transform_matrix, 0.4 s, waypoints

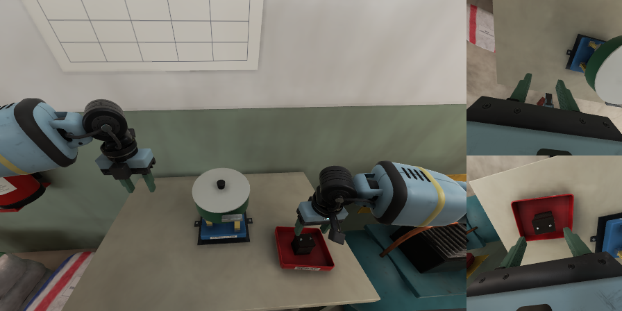R 357 -259 142, 1 -1 -100, -3 100 -1, 75. L 431 247 281, 0 0 -100, 1 -100 0, 50. Base. Camera 117 -4 624, 80 -4 -60, -4 -100 0
right matrix: -1.000 -0.026 0.008 0.357 -0.026 1.000 -0.013 -0.259 -0.008 -0.013 -1.000 0.142; gripper: 0.075
left matrix: 1.000 0.006 0.003 0.431 0.006 -1.000 0.004 0.247 0.003 -0.004 -1.000 0.281; gripper: 0.050
base: 0.000 0.000 0.000

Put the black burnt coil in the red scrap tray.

right matrix: -1.000 -0.026 0.002 0.358 -0.026 1.000 -0.011 -0.259 -0.002 -0.011 -1.000 0.194
left matrix: 1.000 0.006 0.004 0.431 0.006 -1.000 0.004 0.247 0.004 -0.004 -1.000 0.281
